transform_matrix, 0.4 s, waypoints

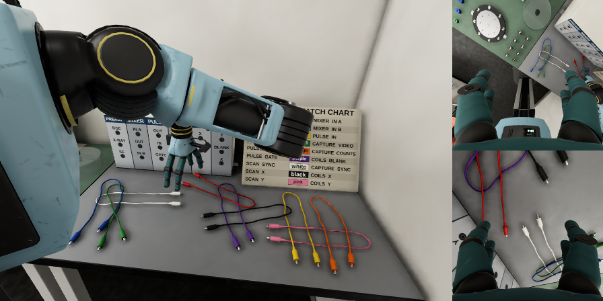R 318 -388 110, 0 0 -100, -59 81 0, 112, tips 19 -66 131, 19 66 131, -19 66 131, -19 -66 131. L 489 -32 511, 0 0 -100, 0 -100 0, 112, tips 19 66 131, 19 -66 131, -19 -66 131, -19 66 131. Base. Camera -256 -199 520, 76 -44 -48, -49 -87 3
right matrix: -0.808 -0.589 0.002 0.318 -0.589 0.808 0.002 -0.388 -0.002 0.000 -1.000 0.110; gripper: 0.112; thumb: 0.019 -0.066 0.131; index: 0.019 0.066 0.131; middle: -0.019 0.066 0.131; ring: -0.019 -0.066 0.131
left matrix: 1.000 0.000 -0.002 0.489 0.000 -1.000 0.002 -0.032 -0.002 -0.002 -1.000 0.511; gripper: 0.112; thumb: 0.019 0.066 0.131; index: 0.019 -0.066 0.131; middle: -0.019 -0.066 0.131; ring: -0.019 0.066 0.131
base: 0.000 0.000 0.000

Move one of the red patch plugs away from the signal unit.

right matrix: -0.808 -0.589 -0.009 0.338 -0.589 0.808 -0.005 -0.403 0.010 0.001 -1.000 0.094; gripper: 0.088; thumb: 0.019 -0.051 0.131; index: 0.019 0.051 0.131; middle: -0.019 0.051 0.131; ring: -0.019 -0.051 0.131
left matrix: 0.999 0.040 -0.003 0.498 0.040 -0.999 0.003 -0.014 -0.003 -0.004 -1.000 0.507
